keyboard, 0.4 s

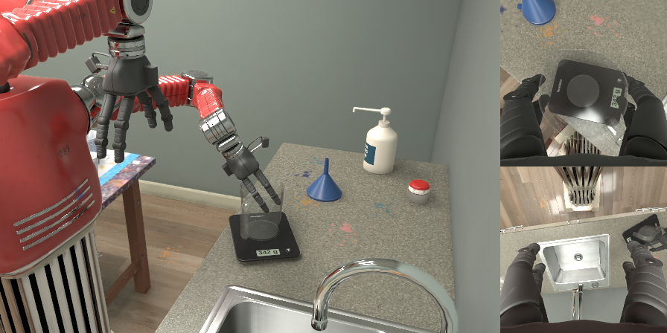R -201 347 794, 0 100 0, 42 0 91, 126, tips 18 -74 147, 18 74 147, -18 74 147, -18 -74 147. L 34 649 1123, 47 87 16, 33 0 -94, 118, tips 19 68 148, 18 -66 148, -18 -65 148, -18 65 148. Camera 794, 0 45 89, 100 0 0

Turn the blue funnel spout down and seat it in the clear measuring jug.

L> z8 thumb 0 4 -1 index 0 -5 -1 middle 0 -5 -1 ring 0 5 -1
